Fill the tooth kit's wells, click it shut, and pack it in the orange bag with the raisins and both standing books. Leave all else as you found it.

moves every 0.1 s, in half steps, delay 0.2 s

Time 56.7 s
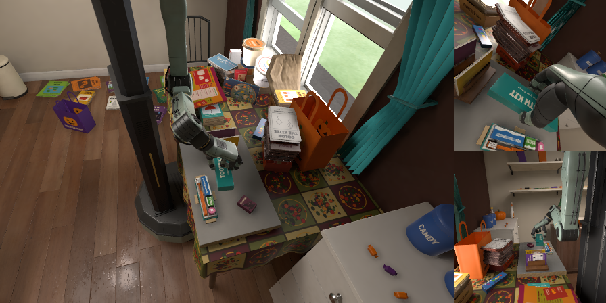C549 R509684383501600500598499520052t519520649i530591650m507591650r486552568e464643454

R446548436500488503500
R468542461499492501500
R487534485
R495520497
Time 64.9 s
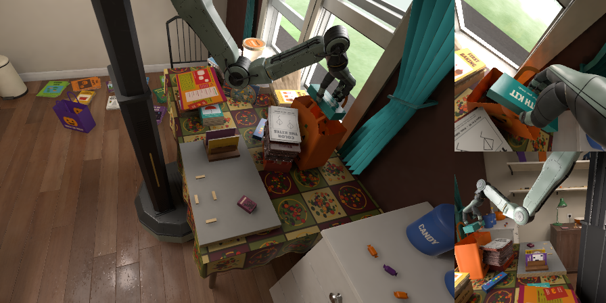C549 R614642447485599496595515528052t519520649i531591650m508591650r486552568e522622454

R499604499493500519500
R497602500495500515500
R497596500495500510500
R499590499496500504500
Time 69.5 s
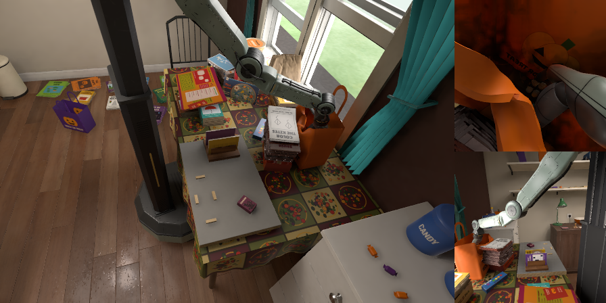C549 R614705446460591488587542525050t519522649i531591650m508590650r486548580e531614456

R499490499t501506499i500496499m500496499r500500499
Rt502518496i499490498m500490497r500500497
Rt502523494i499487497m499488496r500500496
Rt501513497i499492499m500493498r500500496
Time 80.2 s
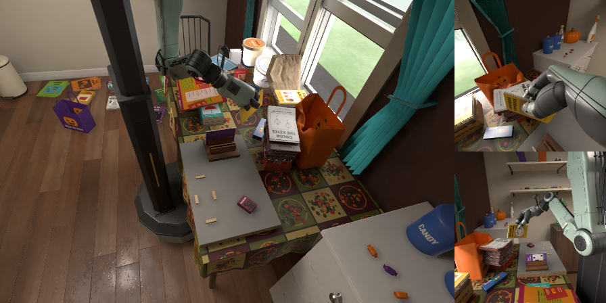C549 R539640439544574550577498436001t519544649i530564650m508564650r486551568e447641491

R568418523511458482500
R568418523511458482500
R571416523511458482500
R574416523511456482500
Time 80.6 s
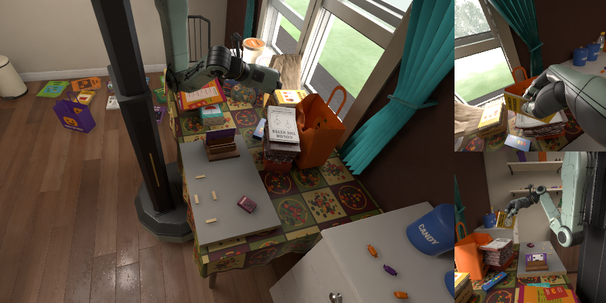C549 R555619446531564570594490467001t519544649i530564650m508564650r486551568e468643462

R578418525508456485500
R583422525505460485500
R595438526495466488500
R605458525485470495500
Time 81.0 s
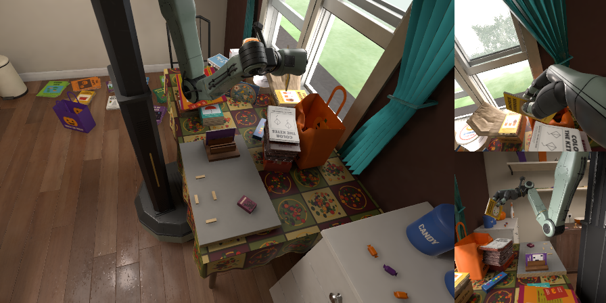C549 R570601452513557581598481498001t519544649i530564650m508564650r486551568e491636444

R613480522472478501500
R619506520461488505500
R618522518454494506500
R611532517453498507500
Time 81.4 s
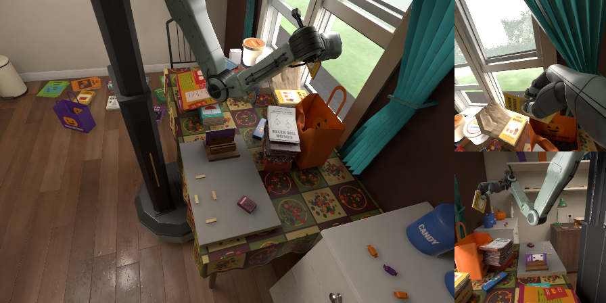C549 R589595456498566575596480520001t519544649i530564650m508564650r486551568e510625438

R584534514461502505500
R549534507476502503500
R521524503489502499500
R507508499496502498500
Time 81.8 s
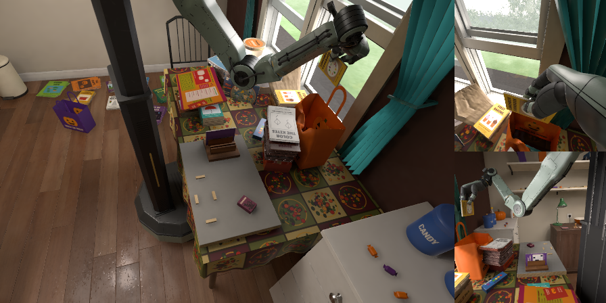C549 R613603459490586549596494528001t519544649i530564650m508564650r486551568e529612443

hold
R501500501
hold
hold
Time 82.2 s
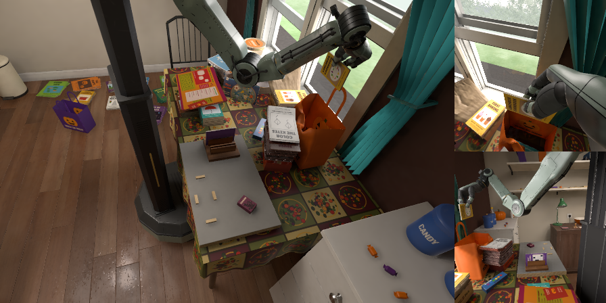C549 R614605458491588547596495528001t519544649i530564650m508564650r486551568e529612443

hold
R499502499
R500520500499500501500
R503546500498500504500
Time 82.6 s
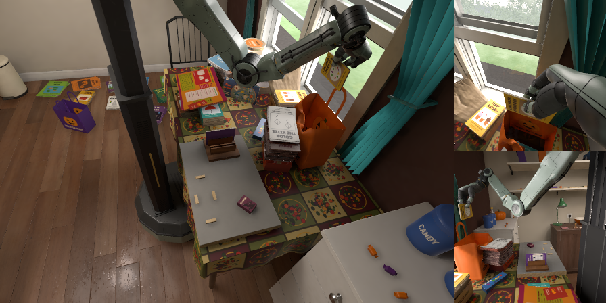C549 R615606459491588547596495528001t519544649i530564650m508564650r486551568e529613444

R504578502497500508500
R504604502496500511500
R504618502495500512500
R503620500495500512500
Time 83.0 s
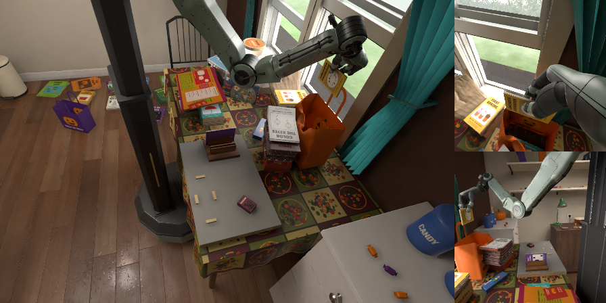C549 R615619459487588545596500528001t519544649i530564650m508564650r486551568e526617446

R501618501496500511500
R500614500497502508500
R499610499495502507500
R497606500495500507500
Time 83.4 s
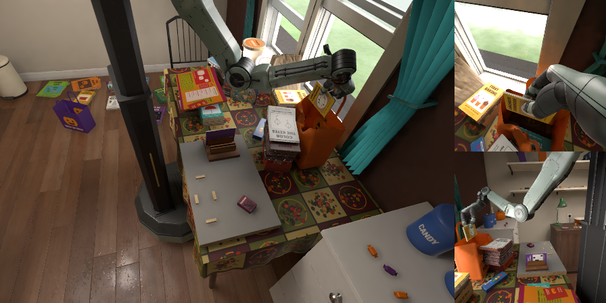C549 R615645459478588543595510528001t519544649i530564650m508564650r486551568e522620449

R497604500498500507500
R496602498497502505500
R497594497497502505500
R497586500497500505500
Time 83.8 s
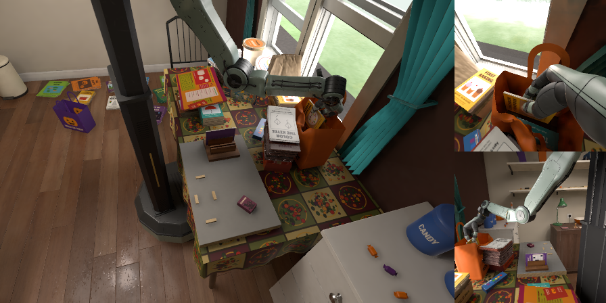C549 R615669459472587541595516528001t519544649i530564650m508564650r486551568e521621450

R499568499
R499552499497502500500
R500536500497502500500
R500524500
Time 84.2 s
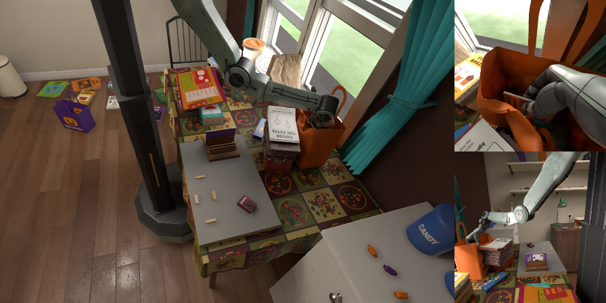C549 R614686458469586540594520528001t519544649i530564650m508564650r486551568e523620449

R501512499
hold
hold
hold
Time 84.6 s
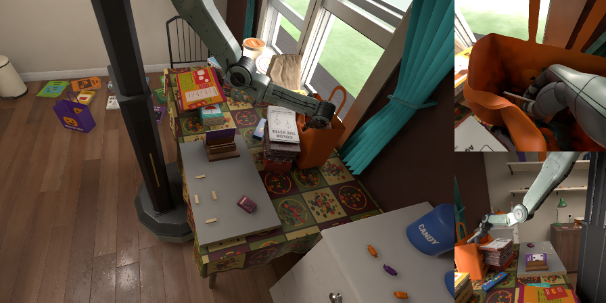C549 R614691458469586540594521527001t519544649i530564650m508564650r486551568e524619449

Rt501514495i499492497m500494497r500501500
Rt500505499i500497499m500498499
Rt500499500i500501500m499500500r500499500
Rm499500500r500499500
Ri499501500m500501500
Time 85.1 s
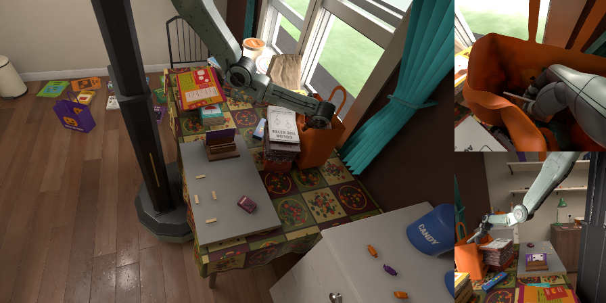C549 R614691458470587540594521527002t519543649i531564650m508565650r486551568e524619449

Rt500500499i499501500
Rt500498500i500503500m500503500
Rt500493500i500508500m500508500r500499503
Rt500492500i500511500m500510500r500499506
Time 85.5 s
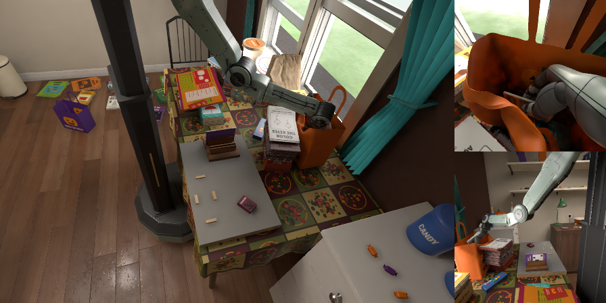C549 R614691458470587540594521527006t519542648i530566650m508566650r486550568e524619449

Rt500495500i500508500r500499509
Rt500499500r500499507
Rr500499505
R499500501t500501500
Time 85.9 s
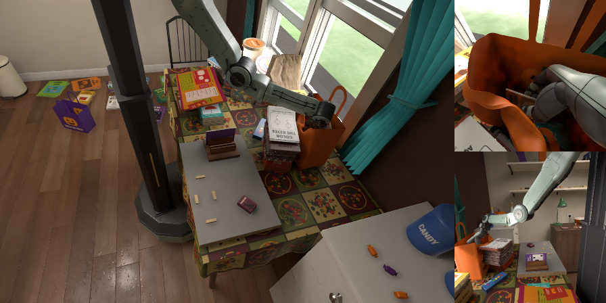C549 R614691458470587540594521527023t519534649i530576650m508576650r487549574e524619449

hold
Rr500500501
hold
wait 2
R500480500
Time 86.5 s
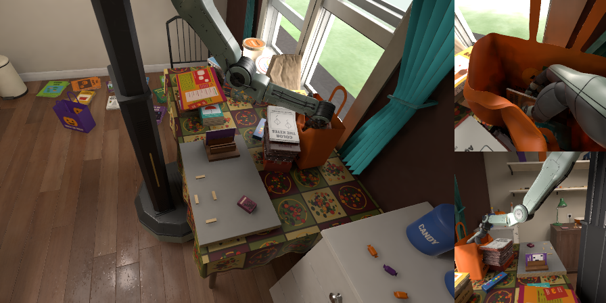C549 R614691458470587540594521527023t519535649i530577650m508577650r487548580e524619449

R501456501t500499500i500501500m500502500
R503438500501500499500t500498500i500502500
R501424501503500497500
R503404503503500495500
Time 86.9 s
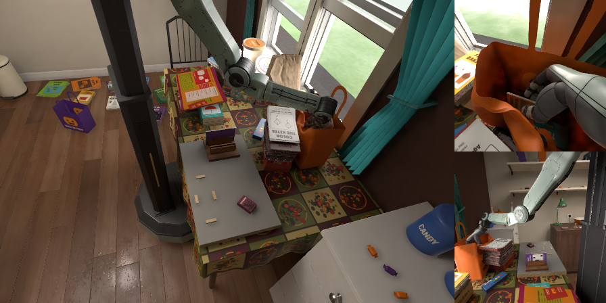C549 R614683458470587540594520527025t519534649i530578650m508578650r487548580e522621450

R504386502503498492500
R506376500505498490500
R504374502505500490500
R500372500505500490500
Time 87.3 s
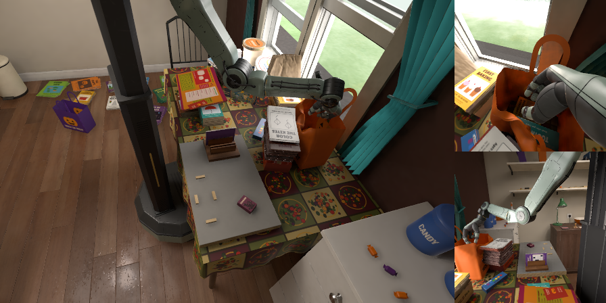C549 R615659459476588541595513528027t519533649i530579650m508579650r487548580e521622450

R499372499506498489500
R497374497507498486500
R492384497505500485500
R482408495505502485500
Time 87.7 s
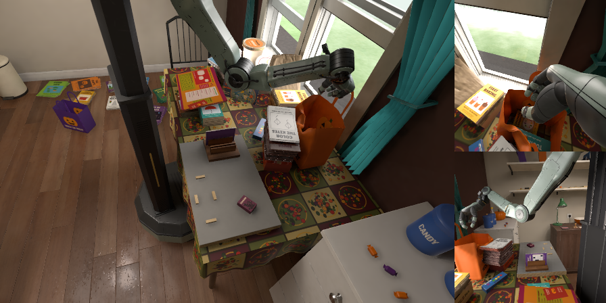C549 R615631459485588544596503528027t519533649i530579650m508579650r487548580e523619447

R469440492505506485500
R448472487504514483500
R430494482501520480500
R419506481501522480500
